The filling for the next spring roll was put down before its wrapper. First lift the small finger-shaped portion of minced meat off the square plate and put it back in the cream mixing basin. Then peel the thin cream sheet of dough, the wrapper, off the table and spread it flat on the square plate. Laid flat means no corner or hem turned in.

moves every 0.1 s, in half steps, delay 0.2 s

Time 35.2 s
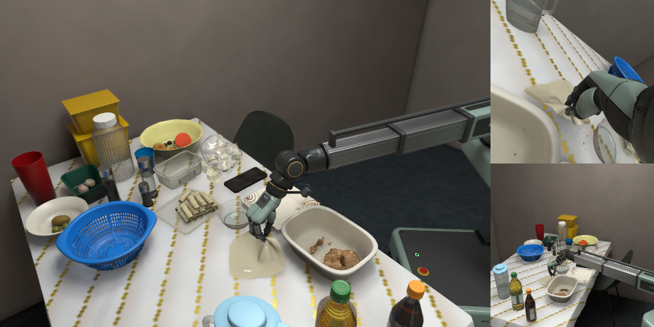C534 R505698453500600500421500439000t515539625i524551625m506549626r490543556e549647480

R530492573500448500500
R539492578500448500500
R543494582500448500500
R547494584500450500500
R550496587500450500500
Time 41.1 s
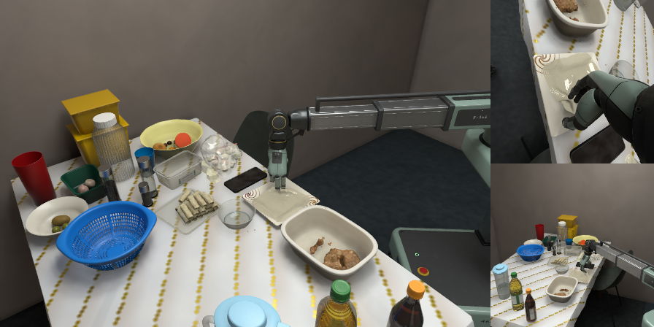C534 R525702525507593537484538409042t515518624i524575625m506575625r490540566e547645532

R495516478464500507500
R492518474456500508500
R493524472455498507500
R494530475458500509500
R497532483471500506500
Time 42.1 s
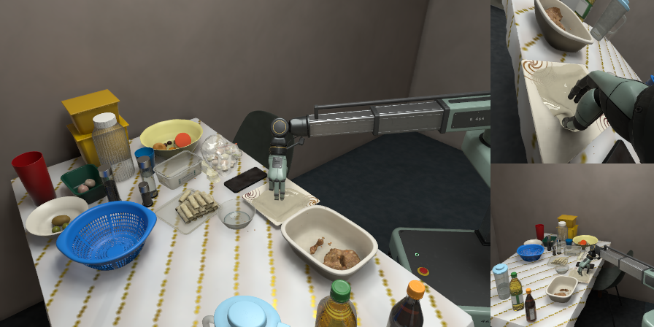C534 R523710517499600502483502402041t515518624i523575625m506575625r490540566e549657542

R498504499498500499500t500497500i500505500m501505500
R499504497t500493500i500510500m501509500
R498504495t500492500i500513500m501512500
R499504493i500512500m500510500
R498504490i501508500m500508500
hold
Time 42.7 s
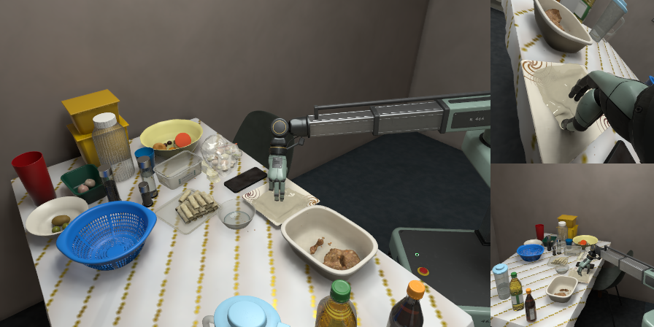C534 R523711516499600500483500401056t514512624i523583625m507583625r490540566e549658542

R498504495t501499500m500503501
Ri500502500m500501501
Ri500501500
Rt500504500i500498500m500500501
Rt500509500i500495500m500497500r500500498
R500504500t500513499i499493500m499495500r500500497
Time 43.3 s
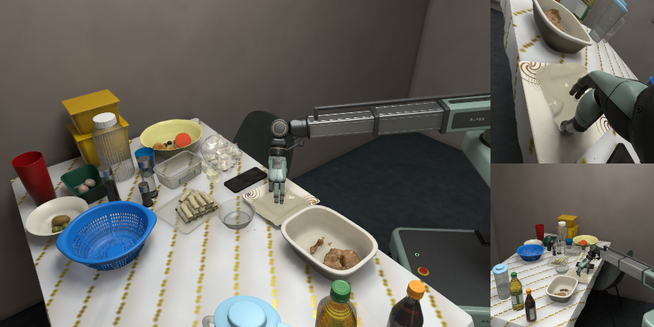C534 R523711515499600500483500401061t515511624i524587625m507586625r490540566e549658541

Rt501512499i499493500m499494500
Rt500507499r500500497
Rt500502500i500495500m500497500r500500497
Rt500499500
Rt500498501r500501498
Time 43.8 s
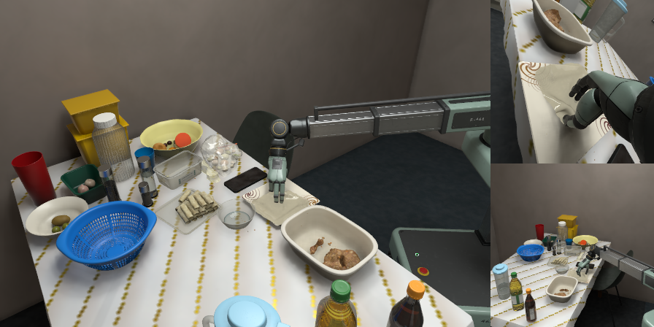C534 R523711514499600500483500401042t516524623i523582625m506581625r490540562e549658541

Rt499491501
Rt498489501
Rt498489500
Rt499492500
hold
hold
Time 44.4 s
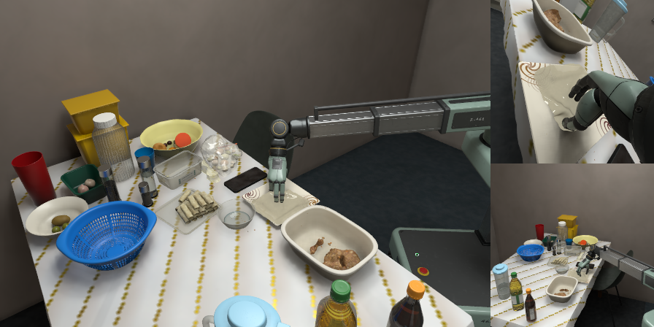C534 R523711514500600500483500401050t514514624i523579625m506580625r490541560e549658541

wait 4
R501488503
R502474505503504499500
R508462515500512500500
R514462522500520500500
R515474520500518500500
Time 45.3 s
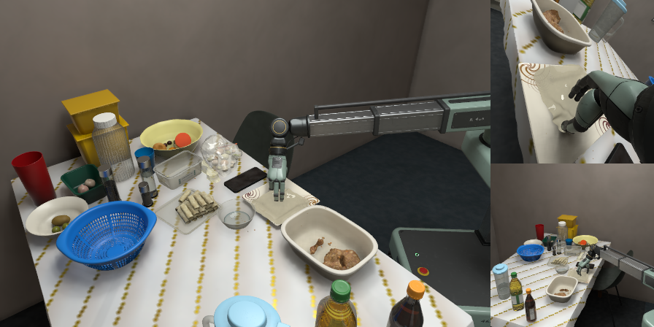C534 R523708515500600501481501402052t514511624i523578625m506580625r490541560e550655542

hold
hold
hold
R507500510500508500500t501501501i500503501m500501501r500499506
R513500519500518500500t501498501i500506501m500505501
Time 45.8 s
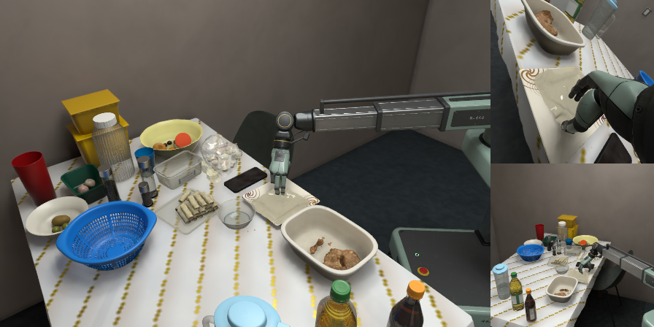C534 R525705518500600501473501404052t514511624i523578625m506580625r490541560e554653543

R521500530501528498500t501494500i500509500m500508500
R526500534501532498500t501491500i500511500m500510500r500500502
R525500532501530498500t501489500i500511500m500511500
R519502525502524501500t500489500i500511500m500511500
R512500517502516501500t500490500i500509500m500510500
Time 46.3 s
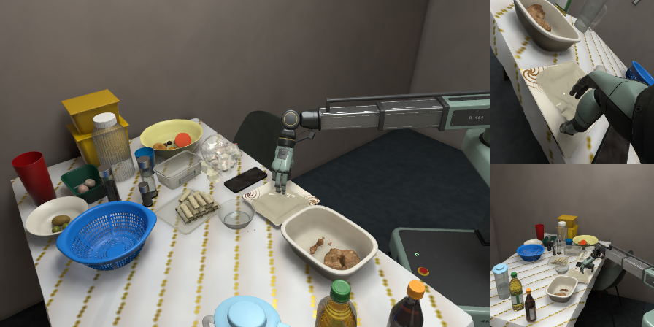C534 R529705522501600501458501409072t515503625i523591626m506590625r490540566e561653547

hold
hold
hold
hold
R500514500
R500526500
